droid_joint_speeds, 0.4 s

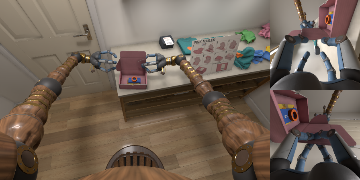R joints 34 46 -64 53 123 -75 -53, 784 -59 967, 2 98 -18, 71 11 69, 8, tips 0 -15 172, 12 -6 170, -1 12 170, -12 2 170. L joints 33 55 -73 34 137 -86 -66, 802 161 969, -1 -98 -17, -69 13 -71, 65, tips 0 43 179, 44 0 179, 0 -42 179, -42 0 179. Torso joints 449. Base. Head 0 58. Camera 108 0 1679, 53 0 -85, 0 -100 0

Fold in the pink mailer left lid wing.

[0.01, 0.00, 0.00, 0.01, 0.00, 0.00, 0.01, 1.00, 0.000, 0.000, 0.000, 0.000, 0.000, 0.000, 0.000, 0.000, 0.000, 0.000, 0.000, 0.000, 0.02, -0.01, 0.00, 0.02, -0.01, 0.01, 0.01, 0.67, 0.000, 0.000, 0.000, 0.000, 0.000, 0.000, 0.000, 0.000, 0.000, 0.000, 0.000, 0.000, 0.000, 0.000, 0.000, 0.000, 0.00, 0.00]
